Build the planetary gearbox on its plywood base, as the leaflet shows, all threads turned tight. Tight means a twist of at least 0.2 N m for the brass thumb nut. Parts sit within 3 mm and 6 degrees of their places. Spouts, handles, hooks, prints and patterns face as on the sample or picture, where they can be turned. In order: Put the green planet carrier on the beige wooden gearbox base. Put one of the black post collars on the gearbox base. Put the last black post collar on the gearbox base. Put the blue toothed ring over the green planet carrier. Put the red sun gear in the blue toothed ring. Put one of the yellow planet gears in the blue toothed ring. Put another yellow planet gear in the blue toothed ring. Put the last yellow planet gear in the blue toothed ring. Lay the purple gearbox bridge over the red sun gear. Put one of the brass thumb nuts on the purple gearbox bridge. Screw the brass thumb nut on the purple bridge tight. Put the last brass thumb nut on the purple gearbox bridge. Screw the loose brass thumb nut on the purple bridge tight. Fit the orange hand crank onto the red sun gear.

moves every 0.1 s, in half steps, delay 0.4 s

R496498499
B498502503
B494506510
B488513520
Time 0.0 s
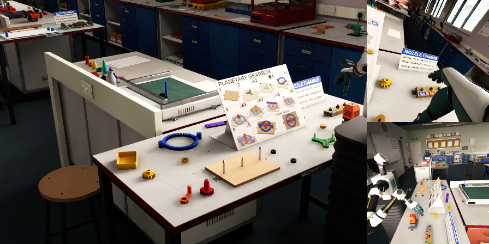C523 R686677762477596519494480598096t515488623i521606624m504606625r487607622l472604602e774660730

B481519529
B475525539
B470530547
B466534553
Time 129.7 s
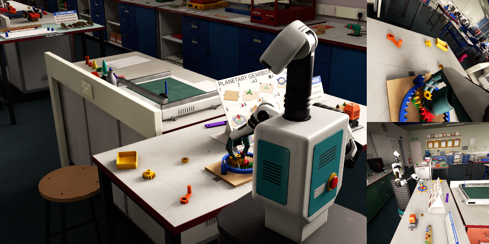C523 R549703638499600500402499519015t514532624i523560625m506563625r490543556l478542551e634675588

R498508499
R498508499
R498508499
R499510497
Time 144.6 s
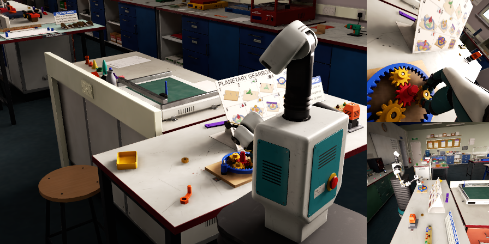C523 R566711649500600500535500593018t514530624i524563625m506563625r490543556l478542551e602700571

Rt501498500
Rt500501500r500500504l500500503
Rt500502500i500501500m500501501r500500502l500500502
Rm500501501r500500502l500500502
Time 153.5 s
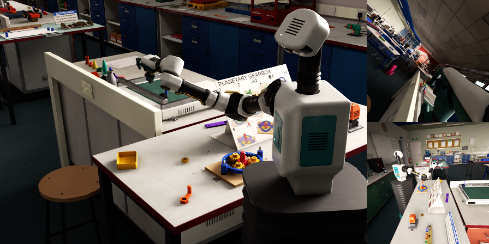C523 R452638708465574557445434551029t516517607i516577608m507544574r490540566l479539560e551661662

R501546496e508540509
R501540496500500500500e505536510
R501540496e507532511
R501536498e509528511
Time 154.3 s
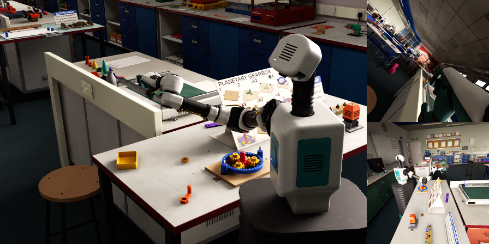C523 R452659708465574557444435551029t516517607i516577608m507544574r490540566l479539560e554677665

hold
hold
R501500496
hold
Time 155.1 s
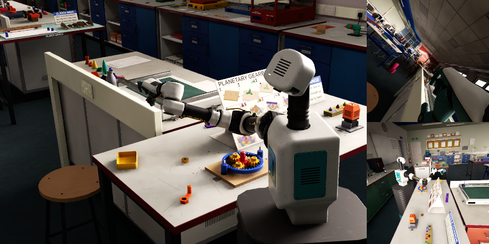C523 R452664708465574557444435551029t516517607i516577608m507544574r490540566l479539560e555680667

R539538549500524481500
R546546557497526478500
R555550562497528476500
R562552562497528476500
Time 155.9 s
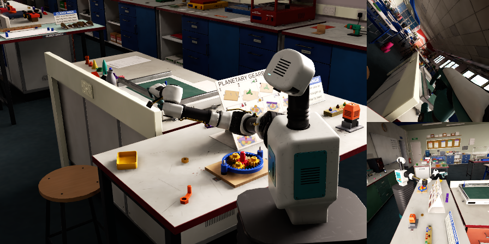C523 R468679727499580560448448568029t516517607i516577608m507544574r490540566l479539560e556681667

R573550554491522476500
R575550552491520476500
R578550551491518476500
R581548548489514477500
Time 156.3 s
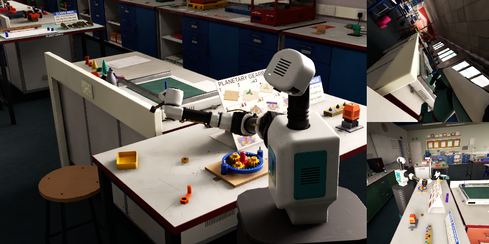C523 R481689738521581555451460578029t516517607i516577608m507544574r490540566l479539560e557681667

R584548547487512477500
R584544545488510479500
R584544540488510479500
R579536536487508481500
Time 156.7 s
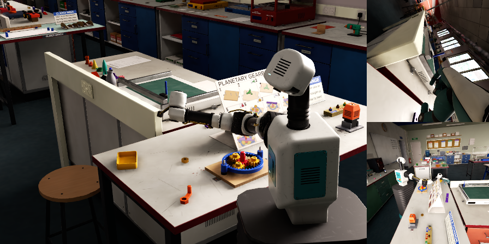C523 R499702750544579543457476587029t516517607i516577608m507544574r490540566l479539560e558680668

R568534529489506484500
R556526523492504487500
R545520517493502489500
R533512509496500492500
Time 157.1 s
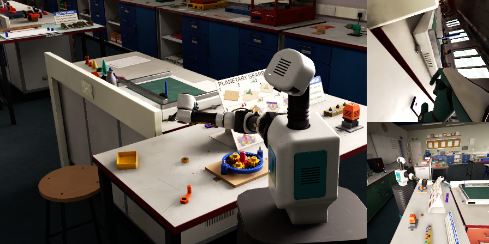C523 R514711758557575533461489591029t516517607i516577608m507544574r490540566l479539560e559680668

R522508503497500495500
hold
hold
R504494493
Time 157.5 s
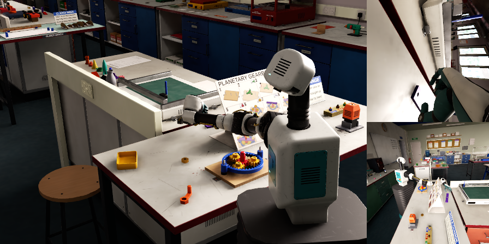C523 R525717764565571527463499593029t516517607i516577608m507544574r490540566l479539560e557681667

hold
hold
R504510493
R507524492
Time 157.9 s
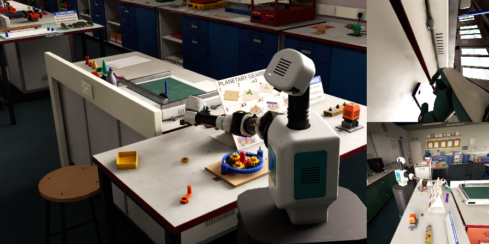C523 R526718764566571526463500593029t516517607i516577608m507544574r490540566l479539560e556681667

R508528490
R505520491
hold
R502500494
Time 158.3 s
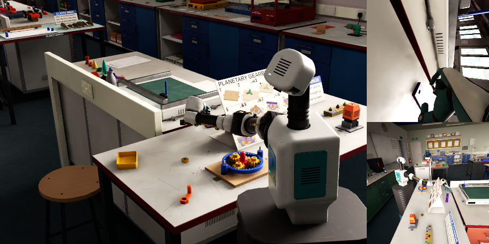C523 R527720764565571526463500593029t516517607i516577608m507544574r490540566l479539560e556683666

R504494495
hold
hold
hold
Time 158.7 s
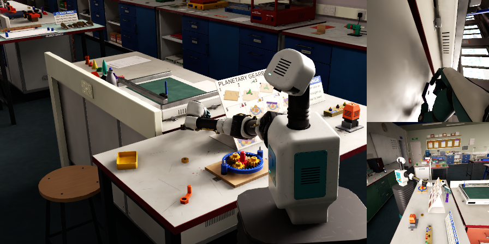C523 R527724764566571526463500593029t516517607i516577608m507544574r490540566l479539560e556684665

hold
Rt500505500i500495500
hold
Ri501495500
Rt501503500i501495500
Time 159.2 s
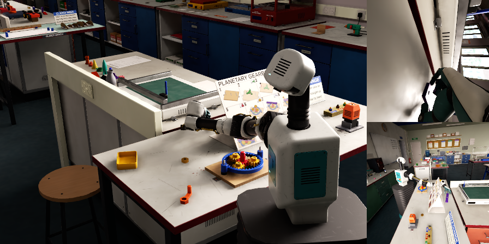C523 R527724764566571526463500593029t516517607i516577608m507544574r490540566l479539560e556684666

Ri501495500
Ri500498500
Rt500500499i500498499m500500499l500500499
Rt500504498i501495497m500500497r500500497l500500497
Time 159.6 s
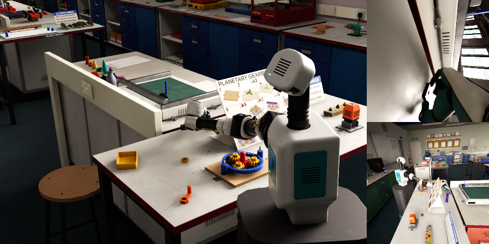C523 R527724764566571526463500593021t516522607i517570608m507544574r490540566l479539560e556684666

Rt500508497i501492496l501500497
Rm500500497r500500497
Rt501509498i502490497m500500497r500500497l501501498
Rm500500497l501500498
Rm500500497r500500497l500500498
Rm500500497r500500497l500500498
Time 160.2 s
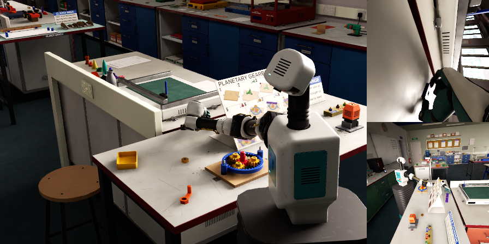C523 R527724764566571526463500593019t517523606i517569607m507544572r490540563l479539557e556684666

hold
Rt500509497m500500497r500501497l500501498
R502496494
R494496487500502500500m500500497l500501498
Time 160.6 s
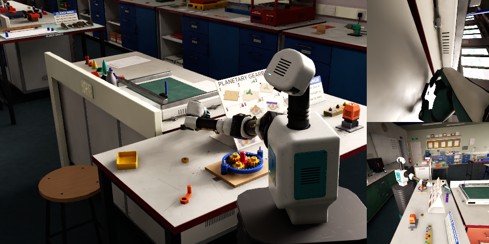C523 R527724764566571526463500593019t517523607i518569608m507544567r490540560l479540554e556684666

R482496479499504502500
R470494469499506504500i501490496m500501498r499501499l500501499
R459494463499506504500
R449492456501506504500
R439494448498506506500r500502499
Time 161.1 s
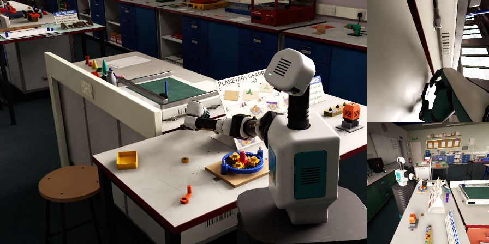C523 R525724763566571525464500593019t517523607i518569608m507544564r490541557l478541552e553685664

R432494444497504508500
R423494439497502509500
R422494436497502509500
R418496435496500511500
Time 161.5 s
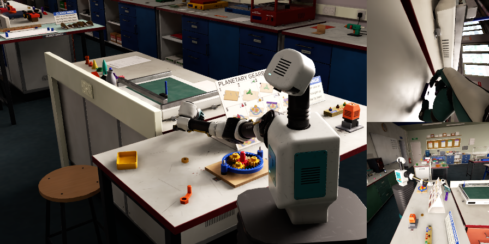C523 R514723755564574522468500595019t516523607i518569608m507545563r490542556l478542551e545687660

R418496435496496513500
R418496435496492513500
R422496436496490513500
R420496438495488515500
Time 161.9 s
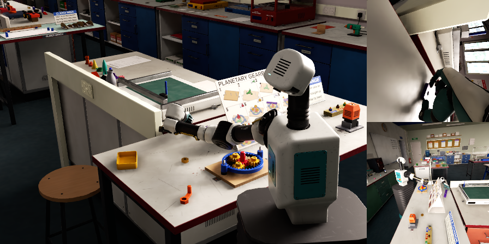C523 R499723744560578519469500595019t516523607i518569608m507545563r490543556l478542551e534688653

R420496438492484516500
R423496441492482516500
R432496446493482515500
R437496450493482515500
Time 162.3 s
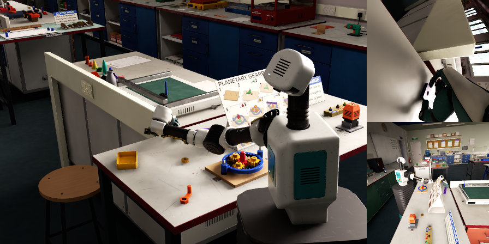C523 R481724731551584520464500593019t516523607i518569608m507545563r490543556l478542551e527690647

R445496455494484513500
R452496461494484511500
R459496465493486508500
R467496472493488508500
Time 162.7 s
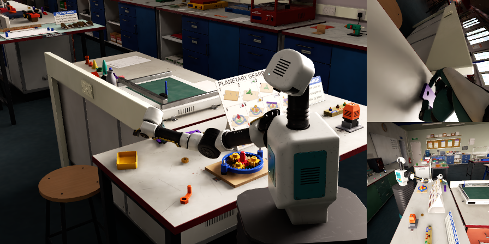C523 R464724720539590521452500588019t516523607i517569608m507545563r490543556l478542551e522691642

R475496479496490507500
R484496484498492506500
R493496489
hold
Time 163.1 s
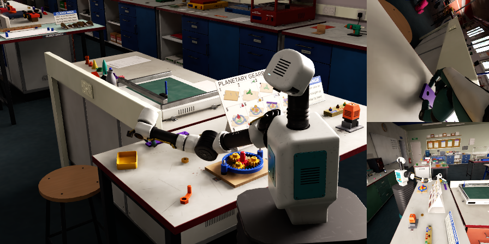C523 R453724712531593521443500582019t516523607i517569608m507545563r490543556l478542551e520691639

hold
hold
hold
hold
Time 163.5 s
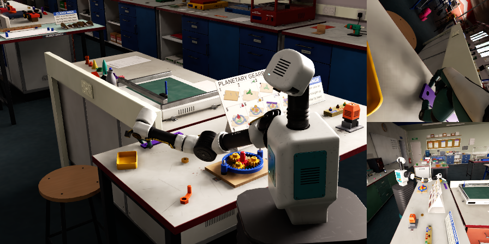C523 R450724710527594521439500580019t516523607i517569608m507545563r490543556l478542551e519691638

R506496500
hold
R506496500
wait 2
R503498497t501508497i501492497
R503500497t500503499i500496499
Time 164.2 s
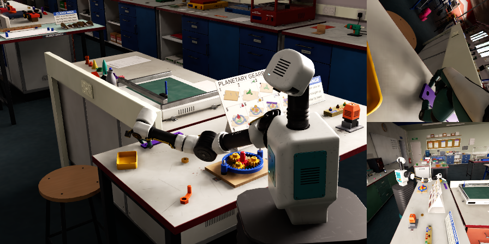C523 R450724710527594521439500580019t516523607i517569608m507545563r490543556l478542551e520692639

Rt500499500i500501500
Rt500497500i500503500
Rt499494501i500505500
R503494497t499492501i499508500m500499504r500498503l501498502
R504480499t500496500m500499506r500499503l501498503
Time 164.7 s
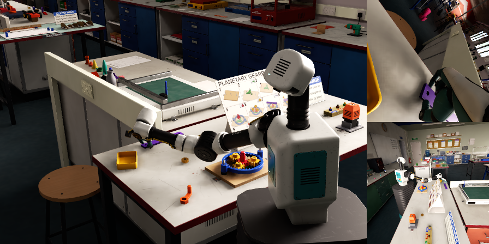C523 R450724710527594521439500580019t516523607i517569608m507545563r490543556l478542551e520692639

R511470504499500502500m500500507r500498506l500498506
R528466518492500510500i499500500m500500506l500499505
R548472533486498518500i500499500m500500505
R565480547481498525500m500499504r500500502
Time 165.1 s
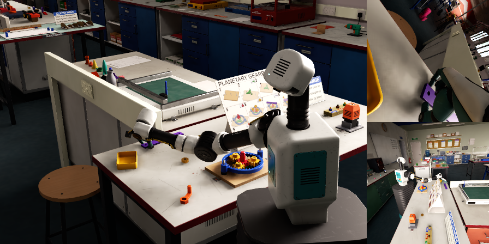C523 R450724710527594521439500580029t515516608i517576608m507544565r490542557l479541552e520692639

R568488550479498527500r500500502l501500502
R561492543479498525500r500500502
R550490533482498522500r500500502
R535492520489500515500
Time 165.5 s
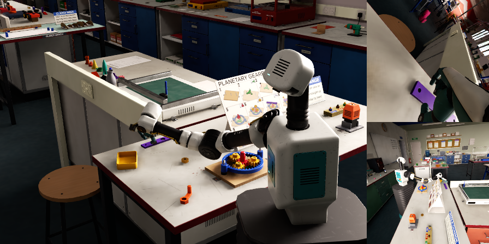C523 R456719715518597515439500579030t516516607i516577608m507544572r490541562l478539558e533692650

R525492513493500508500r500499501
R513496504r500499501
hold
hold
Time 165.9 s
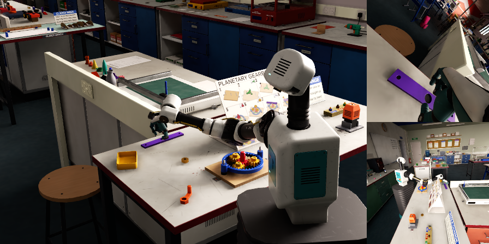C523 R467718723502600502438500578029t516516607i516577608m507543574r490541565l479539559e553684665

R503514499
R502530501
R503534499
R501524496
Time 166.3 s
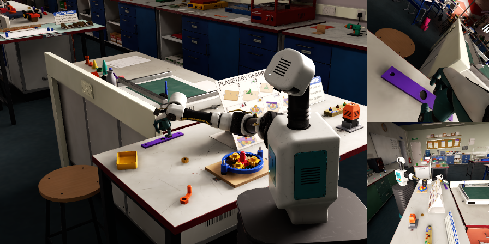C523 R469718725500600500438500578029t516516607i516577608m507543574r490540566l479539559e556681667

R503510497
hold
hold
Rt501506499i500495500
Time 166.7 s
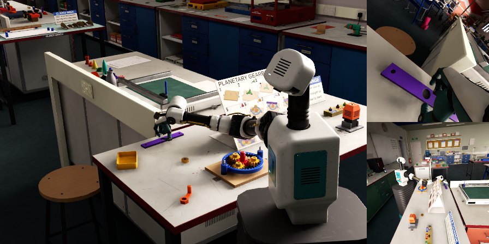C523 R469724725500600500438500578029t516516607i516577608m507543574r490540566l479539559e555685665

hold
hold
Rt500503500i500495500
Ri500495500
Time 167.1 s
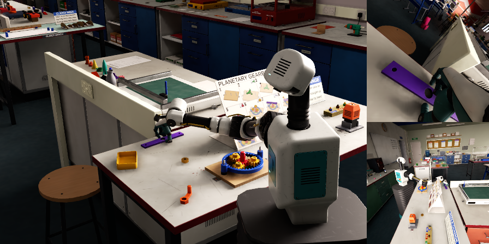C523 R469725725500600500438500578028t516517607i516576608m507543574r490540566l479539559e555685665

hold
Rt500498500i500499500
Rt500502499i500496498m500500498r500501498l500500498
Rt500507498i501493497m500500497r500500497
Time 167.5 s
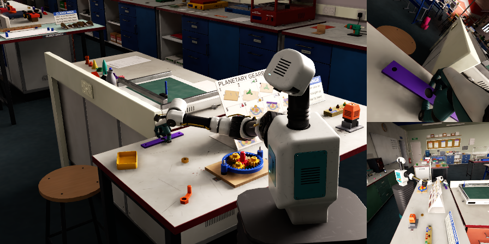C523 R469725725500600500438500578020t516522606i517571607m507543574r490540566l479539559e555685665

Ri501493497m500500497l501500497
Rt501509498i501491498m500500497r500500497
Rm500500497r500500497l501501497
Rm500500497
Rt501509497m500500497r500500497l500500498
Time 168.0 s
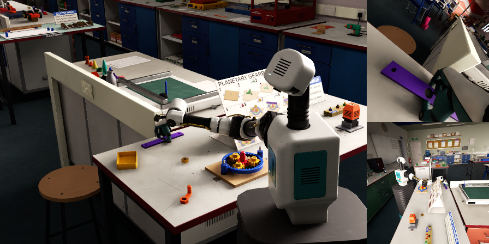C523 R469725725500600500438500578019t516523606i517569607m507543571r490540563l479539557e555685665

Rm500500497l500500498
R501488496
R500470494m500500497r500501498l500501498
R493450483496500499500
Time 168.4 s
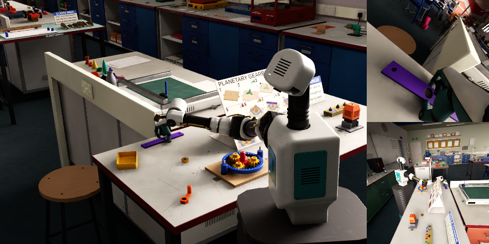C523 R469725725500600500438500578019t517523607i517569608m507543568r490540560l479540554e555685665

R485440463492502499500
R475440441488502498500i502490496m500501499r499501498l500501499
R468442426486500498500
R464444419487500496500
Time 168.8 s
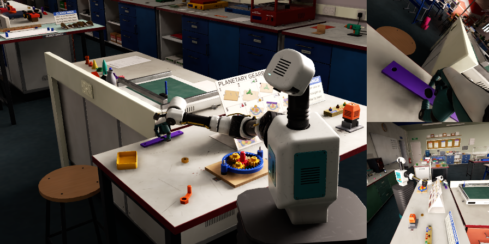C523 R468721724500600499438501578018t517523607i517569608m507543564r490541558l479540552e554683665

R463448414490500492500m500501499r500502499
R465452408493498489500
R466456405498494487500
R469460403502490488500
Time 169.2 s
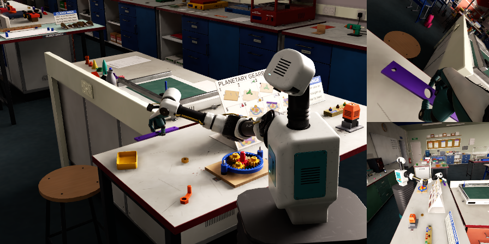C523 R462710710502599490439509578019t517523607i517569608m507544563r490542556l478541551e546685662

R469462403505488491500
R473464411508488494500
R476468420508490496500
R478472432507490498500
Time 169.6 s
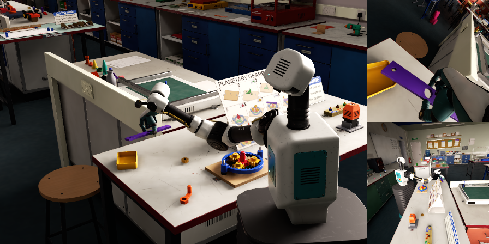C523 R453700688511599489436516575019t517523607i517569608m507545562r490543556l478541551e530689650

R482478446504492499500
R489484463503494499500
R497490482
hold
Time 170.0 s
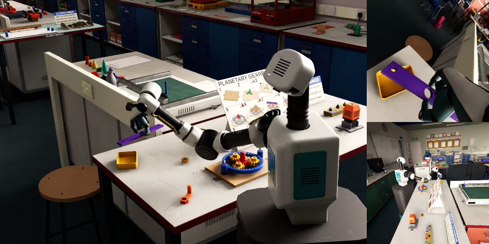C523 R448695675514599494432514572019t517523607i517569608m507545562r490543556l478541551e519691638

hold
hold
hold
R501496498
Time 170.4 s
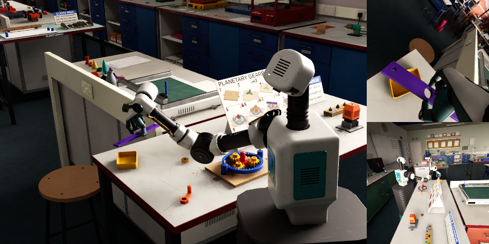C523 R447693670515599496430513570019t517523607i517569608m507545562r490543556l478541551e516691634

R499496497
hold
hold
hold
R503490497
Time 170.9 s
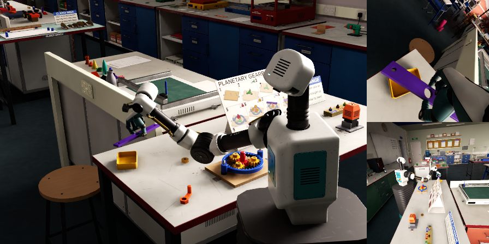C523 R446694670515599496430514570019t517523607i517569608m507545562r490543556l478541551e516691634

R505478497e502484501
R503462497501500503500e504466499
R503446499e503448497
R503440497e499442496
R503442497e497442495
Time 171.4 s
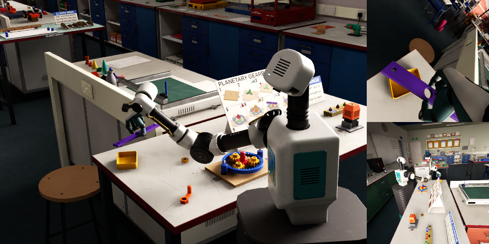C523 R447691670515599496430513570019t517523607i517569608m507545562r490543556l478541551e516690634

R503450499e501448496
R503456499e503452499
R503458499e503454499
R503460497e503456499
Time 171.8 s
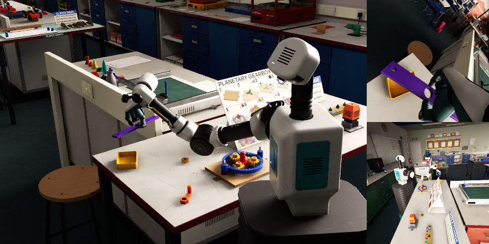C523 R447681670514599496430512570019t517523607i517569608m507545562r490543556l478541551e516679633

R501458496e503454499
R501462496500500500500e504456499
R501472498e506464500
R503490499
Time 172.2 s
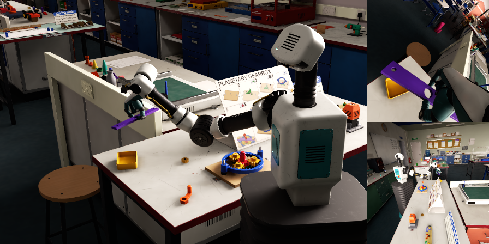C523 R447671670514599496430513570019t517523607i517569608m507545562r490543556l478541551e516670632

hold
hold
hold
hold
